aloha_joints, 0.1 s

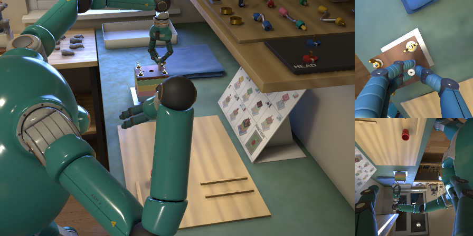R joints 41 66 39 128 131 -102 -105, 302 -243 332, 8 76 -64, -100 10 -1, 126, tips 0 -75 146, 12 74 147, -12 74 147. L joints 121 75 -104 70 -72 84 -27, 588 413 171, -1 8 -100, 72 -69 -6, 0, tips 0 9 145, 12 -8 146, -12 -8 146. Torso joints 417. Base. Camera -23 -1096 877, 35 78 -52, 91 -42 0
[2.104, 1.302, -1.807, 1.215, -1.260, 1.458, -0.474, 0.00, 0.000, 0.009, 0.145, 0.012, -0.008, 0.146, -0.012, -0.008, 0.146, 0.718, 1.156, 0.682, 2.233, 2.292, -1.775, -1.835, 1.00, 0.000, -0.075, 0.146, 0.012, 0.074, 0.147, -0.012, 0.074, 0.147, 0.417, 0.000, 0.000, 0.000]

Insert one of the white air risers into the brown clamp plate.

[2.104, 1.302, -1.807, 1.216, -1.261, 1.457, -0.473, 0.00, 0.000, 0.006, 0.143, 0.012, -0.006, 0.145, -0.012, -0.005, 0.145, 0.718, 1.156, 0.682, 2.233, 2.292, -1.775, -1.835, 1.00, 0.000, -0.075, 0.146, 0.012, 0.074, 0.147, -0.012, 0.074, 0.147, 0.417, 0.000, 0.000, 0.000]
